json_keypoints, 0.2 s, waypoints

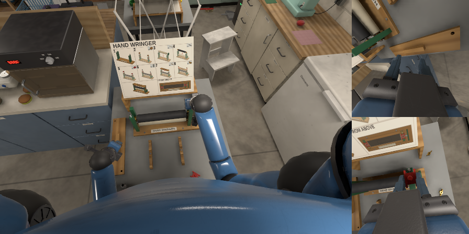R 538 -143 238, 57 1 -82, 0 -100 -1, 31. L 369 262 154, 49 8 -87, -71 60 -35, 49. Base. Head -7 62. Camera 94 -8 930, 47 -6 -88, -12 -99 0
{"right": {"points": [469.5, -144.6, 336.1, 538.0, -118.1, 237.8, 538.2, -168.9, 237.4]}, "left": {"points": [309.7, 252.3, 257.9, 344.2, 282.5, 141.8, 393.8, 240.7, 166.3]}, "base": [0.0, 0.0, 0.000], "head": [-0.120, 1.077]}

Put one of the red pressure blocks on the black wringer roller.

{"right": {"points": [469.8, -143.6, 334.0, 538.2, -120.4, 235.6, 538.4, -165.3, 235.4]}, "base": [-0.2, -0.1, 0.000]}
